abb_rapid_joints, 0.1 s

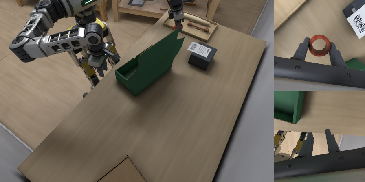R joints 100 44 -82 93 -82 104 20, 468 -213 1061, 0 0 -100, 50 -86 0, 30. L joints 118 53 -112 99 -89 88 -86, 485 309 1030, 17 20 -96, 78 -63 0, 47. Torso joints 401. Base. Camera 947 -458 1696, -39 37 -84, 69 72 0
T_ROB_R: MoveAbsJ [99.8,44.0,-82.3,92.7,-82.1,104.0,19.9], vmax, fine, tool0;
T_ROB_R: g_MoveTo 29.6;
T_ROB_L: MoveAbsJ [117.5,52.9,-112.5,99.3,-89.2,88.5,-85.7], vmax, fine, tool0;
T_ROB_L: g_MoveTo 46.9;
Set_torso [401.5];
Set_base [0.0,0.0,0.0];

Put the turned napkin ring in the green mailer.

T_ROB_R: MoveAbsJ [99.7,44.0,-82.4,92.7,-82.1,103.9,19.9], vmax, fine, tool0;
T_ROB_L: MoveAbsJ [116.1,44.7,-111.3,97.7,-87.0,85.9,-87.6], vmax, fine, tool0;
T_ROB_L: g_MoveTo 36.9;
